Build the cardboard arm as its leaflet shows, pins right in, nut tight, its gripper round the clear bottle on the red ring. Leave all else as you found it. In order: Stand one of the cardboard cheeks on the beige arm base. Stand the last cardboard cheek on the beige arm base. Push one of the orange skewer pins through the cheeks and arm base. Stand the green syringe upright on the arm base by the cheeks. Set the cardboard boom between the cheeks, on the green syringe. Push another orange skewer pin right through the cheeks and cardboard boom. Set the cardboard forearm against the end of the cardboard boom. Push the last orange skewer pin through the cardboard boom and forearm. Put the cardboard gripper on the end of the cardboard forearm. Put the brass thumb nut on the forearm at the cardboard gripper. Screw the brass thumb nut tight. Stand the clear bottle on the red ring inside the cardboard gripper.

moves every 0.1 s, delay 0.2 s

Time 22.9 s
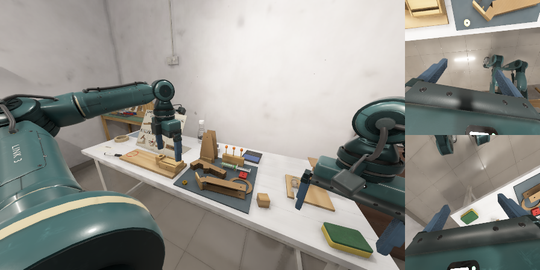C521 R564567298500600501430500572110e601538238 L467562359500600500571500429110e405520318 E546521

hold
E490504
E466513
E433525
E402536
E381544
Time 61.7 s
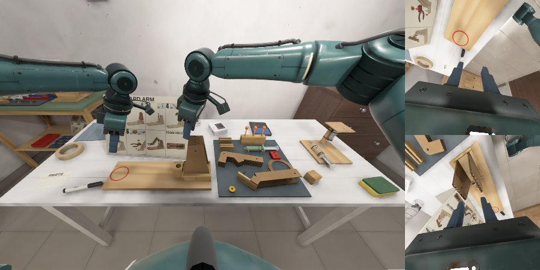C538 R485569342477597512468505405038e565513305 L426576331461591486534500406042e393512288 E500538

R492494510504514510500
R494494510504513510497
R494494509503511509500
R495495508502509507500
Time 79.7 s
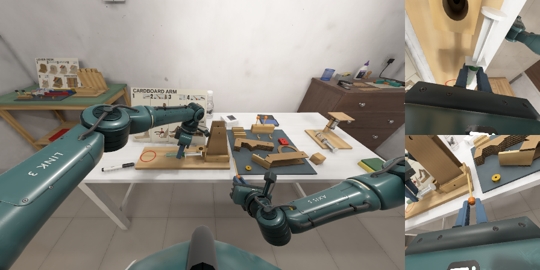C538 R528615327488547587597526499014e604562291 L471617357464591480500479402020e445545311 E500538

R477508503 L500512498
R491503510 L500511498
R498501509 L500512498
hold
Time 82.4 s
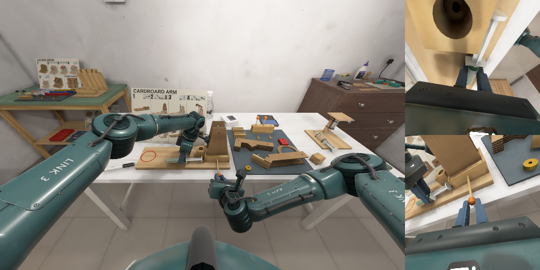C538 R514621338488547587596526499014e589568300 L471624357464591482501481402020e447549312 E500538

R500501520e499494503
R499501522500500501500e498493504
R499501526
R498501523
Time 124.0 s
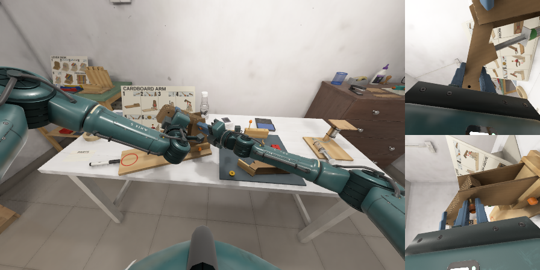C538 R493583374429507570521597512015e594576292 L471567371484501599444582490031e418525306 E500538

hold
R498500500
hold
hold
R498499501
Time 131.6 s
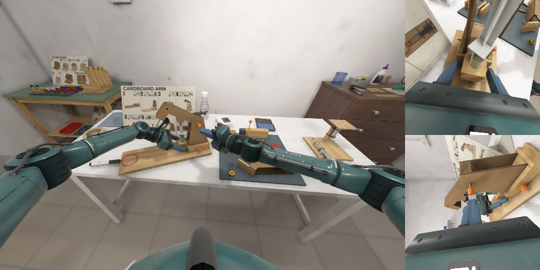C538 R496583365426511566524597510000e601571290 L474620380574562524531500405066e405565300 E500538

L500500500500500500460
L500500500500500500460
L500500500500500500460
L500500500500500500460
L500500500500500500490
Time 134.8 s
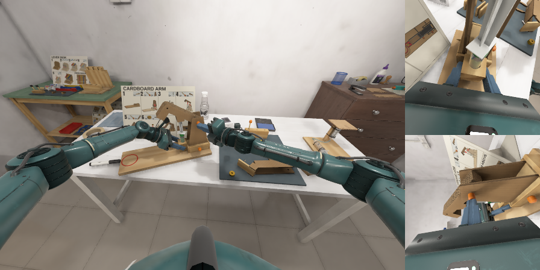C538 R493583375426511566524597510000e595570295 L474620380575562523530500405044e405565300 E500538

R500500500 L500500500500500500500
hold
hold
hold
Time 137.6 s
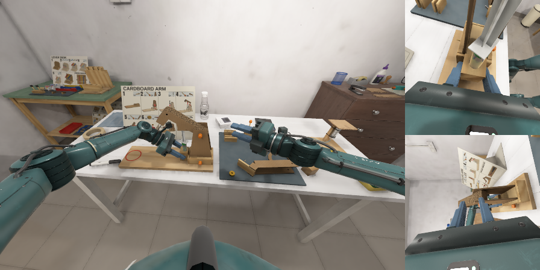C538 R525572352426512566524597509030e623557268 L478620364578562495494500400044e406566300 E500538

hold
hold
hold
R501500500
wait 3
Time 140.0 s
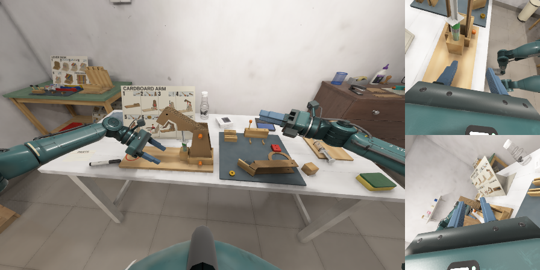C538 R551561358414500551538568563035e627557260 L454607349574566494493500400066e384557286 E500538

R517516505510496495500e496506503 L486458477501498527500e493462493
R509510503506497497500e497502505 L486456478501498528500e499463498
R504504501503499499500 L486456478500498528500e503465501
L486458479500497526500
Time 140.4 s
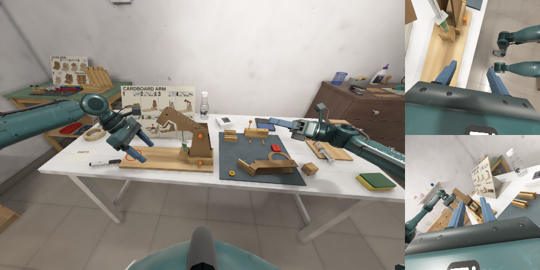C538 R561569361410500543537550578035e624562263 L447590337546589498496500400070e376543278 E500538

L488461481501498524500
L491469485500499519500
L493478490500499514500
L496487494500499508500
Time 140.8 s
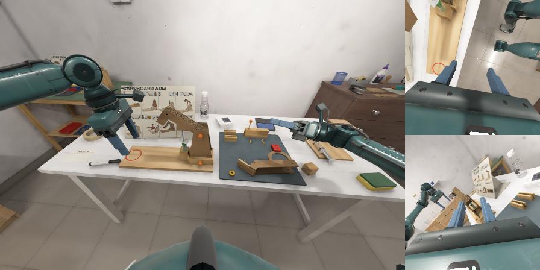C538 R562569361410499543537549579035e624562264 L442572329511599501500501400070e378529279 E500538

hold
L500499500500500501500
hold
hold
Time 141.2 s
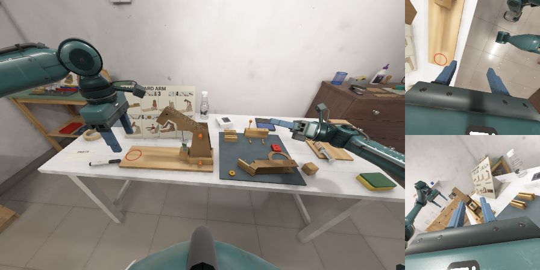C538 R562569361410499543537549579035e624562263 L440567327501600501501501400070e380525280 E500538

B503499504
B511498515
L500500501 B522496530
B532494545
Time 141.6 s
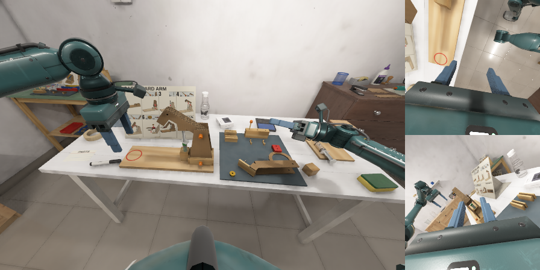C538 R562569361410499543537549579035e624562263 L440567327500600502501502400070e381525281 E500538

B541493557
B547492564
B550492568
B549492568
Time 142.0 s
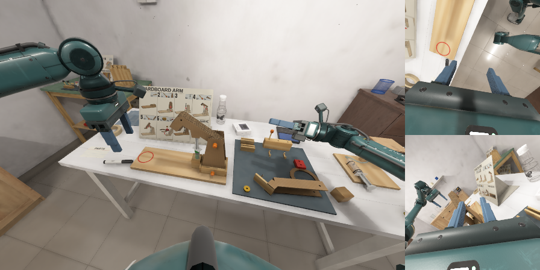C538 R562569361410499543537549579035e624562258 L440567327500600502501502400070e381524281 E500538

B545493563
B539494554
B531495544
B521496529
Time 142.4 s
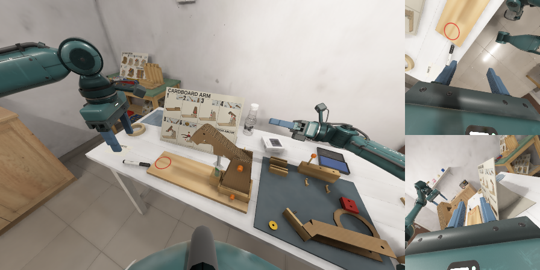C538 R562569361410499543537549579035e624562258 L440567327501600501501501400070e381524280 E500538

L500499498 B509498514
hold
hold
hold
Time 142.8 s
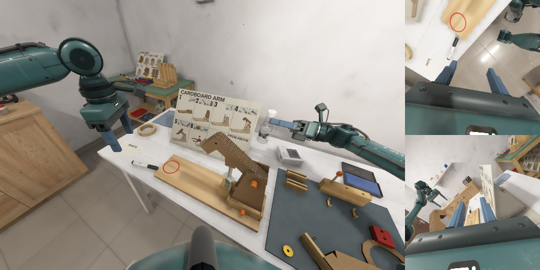C538 R562569360410499543537549579035e624562263 L440567326501600501501501400070e380524280 E500538

hold
hold
hold
R500505505
R499511510
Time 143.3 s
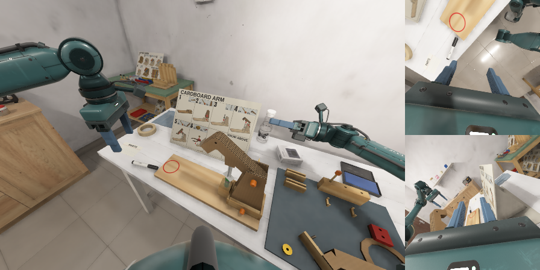C538 R562569361410499543537549579035e624562263 L440567327500600501501501400070e380524280 E500538

R499517515
R499521519
R499523521
R499521519500500499500
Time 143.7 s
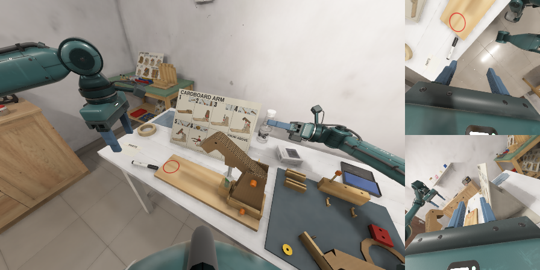C538 R562573364410499543537549579035e621564267 L440567327500600501501501400070e380524280 E500538

R499516515
R499511510
R499506505500500500500
hold
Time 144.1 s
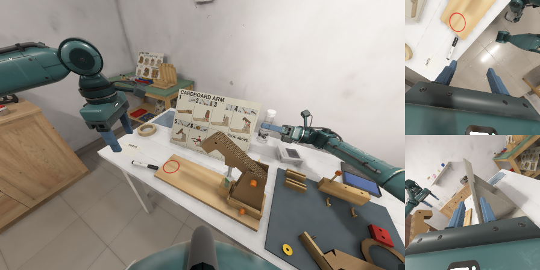C538 R561582373409500542537549579035e615569275 L440567326500600501501501400070e380524280 E500538

hold
hold
hold
R493498501500499500500
R485496501499499501500
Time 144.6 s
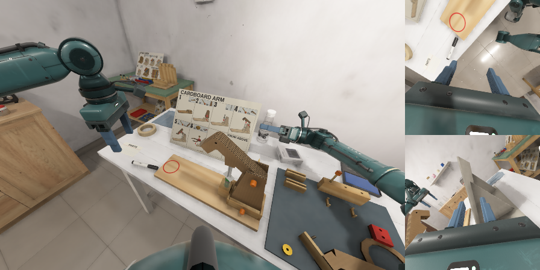C538 R561584374409500542537549579035e613570277 L440567327500600501501501400070e380524280 E500538

R481496504
R481498506
R483500507
R486500506
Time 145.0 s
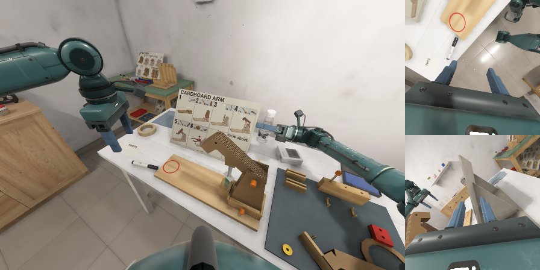C538 R556583375409499542536550579035e612571278 L440567327500600501501501400070e380524280 E500538

R492500504
hold
hold
R500500500500500500465
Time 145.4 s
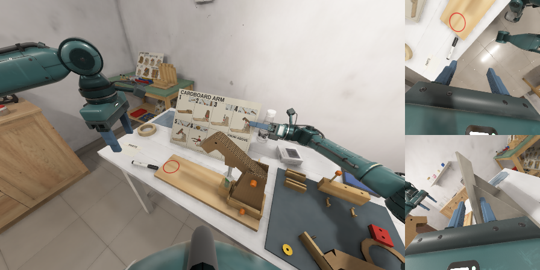C538 R550582377409499542536550579035e610571281 L440567327500600501501501400070e380524280 E500538

hold
hold
hold
hold
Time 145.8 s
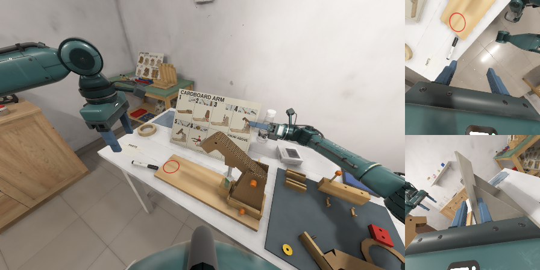C538 R550583377409499542536550579020e609571281 L440567327500600501501501400070e380524280 E500538

hold
hold
R500499500
hold
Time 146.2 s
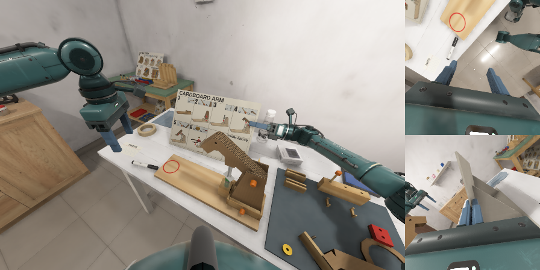C538 R550583377409499542536550579003e610571281 L440567327500600501501501400070e380524280 E500538

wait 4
R500499499
hold
hold
hold
R499499495500501501500
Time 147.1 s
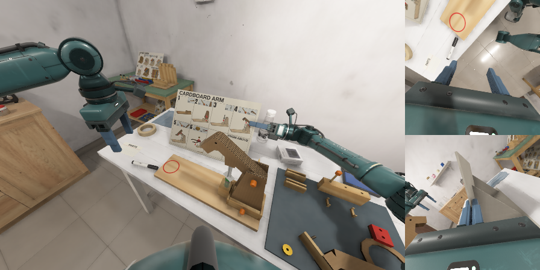C538 R550582377409500542536550579003e610571281 L440567327500600501501501400070e380524280 E500538

R498499491500502501500
R498499488500502500500
R498499488500502500500
R497500488500502501500
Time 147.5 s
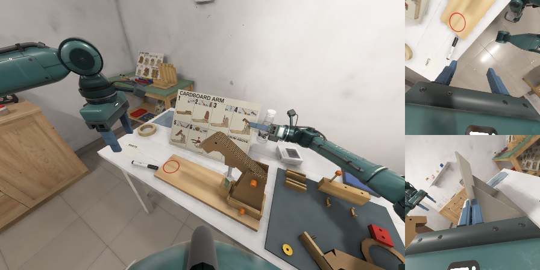C538 R549582375410500544538549578003e612571278 L440567327500600501501501400070e380524280 E500538

R497500488500502501500
R497500488500502501500
R498499488500502500500
R498499488500502500500
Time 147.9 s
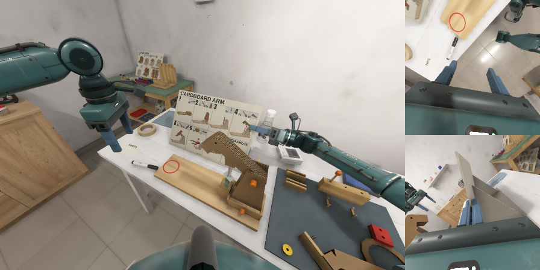C538 R548582370412499548542549576003e616572272 L440567326500600501501501400070e380524280 E500538

R498500489499502501531
hold
hold
hold
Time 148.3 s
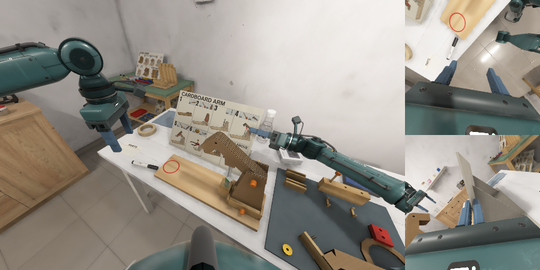C538 R547582365414499552544550574011e619571267 L440567327500600501501501400070e380524280 E500538

hold
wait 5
R500501500
hold
hold
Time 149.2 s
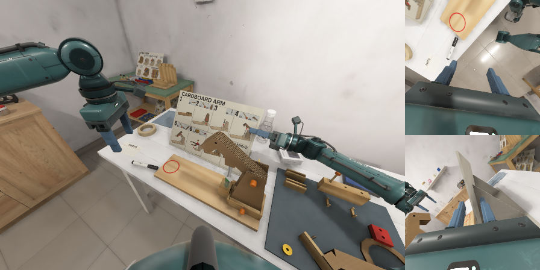C538 R547582365414499551544550574034e619571267 L440567327500600501501501400070e380524280 E500538

hold
R507500495 L506499496500499499500
R516499490e509492489 L513498491500499498503
R525496485500502501500e514486481 L522496486500498497503
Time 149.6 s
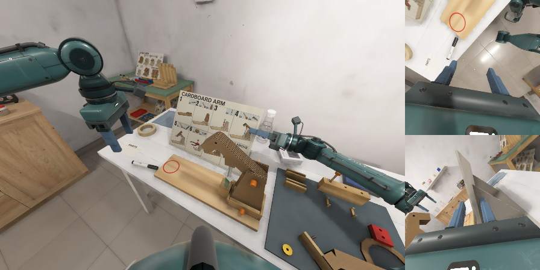C538 R547583365414499551544550575034e619572267 L440567326501600501501501400070e380524280 E500538

R529490483498505503500e516485474 L528495483501498495494
R523477488494512507500 L534495479501497494500
R513464494490519510500 L538495475500497494496
R507461497488520513500 L539494474500497494500
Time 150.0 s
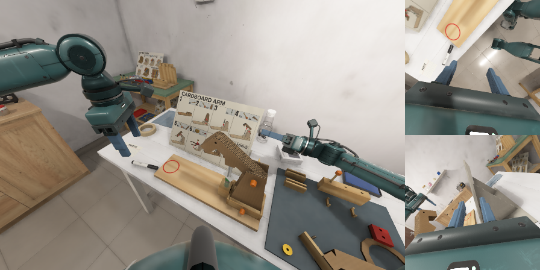C538 R558579358418498557547554570034e624566259 L451565320506600502504502400067e382523281 E500538

R504464498487519515500 L539494475500496493500e512490509
R501470499487517516500 L534494479500497494500e512489508
R499473499486515517500 L528495482500498495500e511491507
R498476499485513518500 L521497487500498496500
